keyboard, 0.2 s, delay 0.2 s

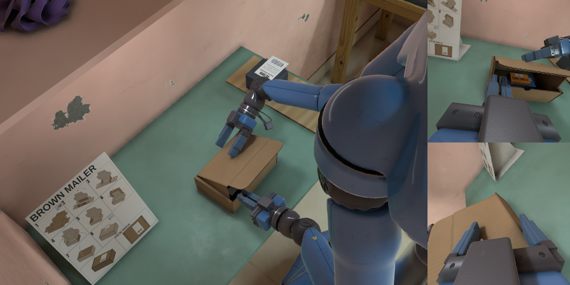R -69 1090 752, -56 50 -66, -44 50 75, 90. L -20 1072 561, -70 29 65, 68 0 73, 9. Base. Camera 1195, -8 81 58, 99 10 0

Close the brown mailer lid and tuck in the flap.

L> d24 r26 w20 k3 e5 l2 x9
